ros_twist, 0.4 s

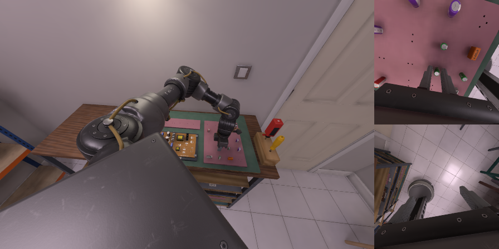R 451 -444 385, 0 0 -100, 0 -100 0, 110. L 506 297 37, 0 0 -100, -67 -74 0, 22. Base. Head 54 47. Camera 97 65 689, 40 56 -73, 81 -59 0

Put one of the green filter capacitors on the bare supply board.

right_twist: {linear: {x: 0.000, y: 0.000, z: 0.000}, angular: {x: 0.00, y: 0.00, z: 0.00}}
right_gripper: {position: 0.110}
left_twist: {linear: {x: -0.001, y: 0.001, z: 0.012}, angular: {x: 0.00, y: 0.00, z: 0.00}}
left_gripper: {position: 0.000}
cmd_vel: {linear: {x: 0.000, y: 0.000}, angular: {z: 0.000}}
head: {pan: 0.00, tilt: 0.00}
